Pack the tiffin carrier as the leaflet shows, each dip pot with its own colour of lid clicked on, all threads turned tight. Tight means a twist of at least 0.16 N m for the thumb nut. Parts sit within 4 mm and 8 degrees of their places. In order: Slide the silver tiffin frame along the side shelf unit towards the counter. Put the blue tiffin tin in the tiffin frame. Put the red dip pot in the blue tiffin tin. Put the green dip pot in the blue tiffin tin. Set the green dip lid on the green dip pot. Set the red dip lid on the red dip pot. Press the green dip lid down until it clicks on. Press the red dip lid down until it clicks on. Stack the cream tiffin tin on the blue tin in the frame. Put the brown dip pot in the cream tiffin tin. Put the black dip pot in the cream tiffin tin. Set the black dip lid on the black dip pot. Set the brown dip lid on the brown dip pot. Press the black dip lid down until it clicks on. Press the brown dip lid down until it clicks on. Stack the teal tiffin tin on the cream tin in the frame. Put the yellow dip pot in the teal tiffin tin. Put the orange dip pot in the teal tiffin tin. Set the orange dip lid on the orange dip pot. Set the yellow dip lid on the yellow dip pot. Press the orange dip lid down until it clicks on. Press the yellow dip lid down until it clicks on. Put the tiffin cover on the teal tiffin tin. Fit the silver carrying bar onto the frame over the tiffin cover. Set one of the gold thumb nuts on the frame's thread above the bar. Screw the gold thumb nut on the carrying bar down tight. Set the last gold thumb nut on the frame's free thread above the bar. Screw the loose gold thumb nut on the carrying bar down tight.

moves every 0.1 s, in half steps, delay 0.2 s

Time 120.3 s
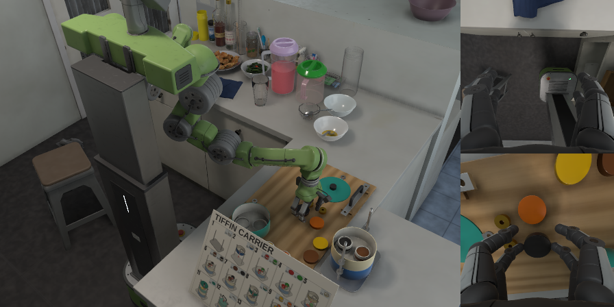C541 R553799510500600500427500431059t519462647i518537646m482532648r482468648e482744538 L438774691500600500577500436126t518574647i518426647m482426647r482574647e402738628

R507482481
R518462461500498500500
R529442439500496500500
R534432424500494500500
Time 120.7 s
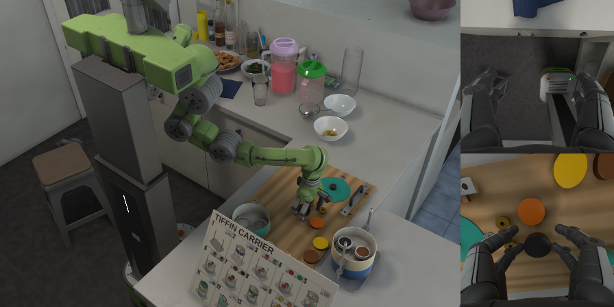C541 R555795506500600500428500431059t519462647i518537646m482532648r482468648e485743536 L438774691500600500577500436126t518574647i518426647m482426647r482574647e402738628

R541426412500492500500
R542426410500492500500
R544432410500492500500
R550442407500492498500
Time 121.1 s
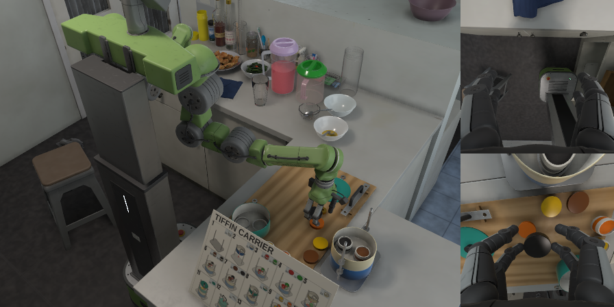C541 R564782490499600500431500427059t519462647i518537646m482532648r482468648e498733526 L438774691500600500577500436126t518574647i518426647m482426647r482574647e402738628

R558460406500492498500
R562478409498492498500
R556504430
R541526455
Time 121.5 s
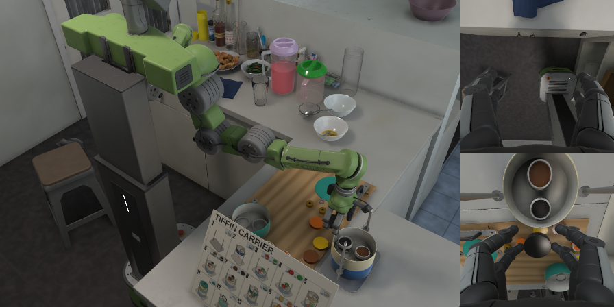C541 R574773473498600501435500424059t519462647i518537646m482532648r482468648e509724516 L438774691500600500577500436126t518574647i518426647m482426647r482574647e402738628

R521532480
R505524495
R498514502
hold
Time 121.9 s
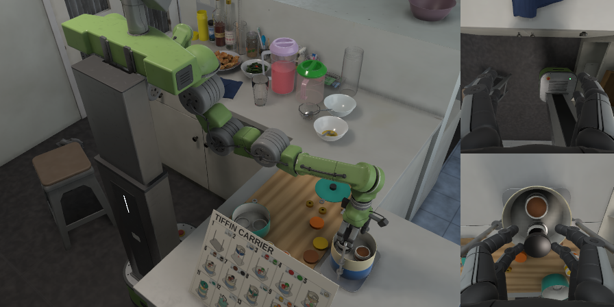C541 R582778465499600500436499423059t519462647i518537646m482532648r482468648e519721508 L438774691500600500577500436126t518574647i518426647m482426647r482574647e402738628

hold
hold
R500516498
R500532498
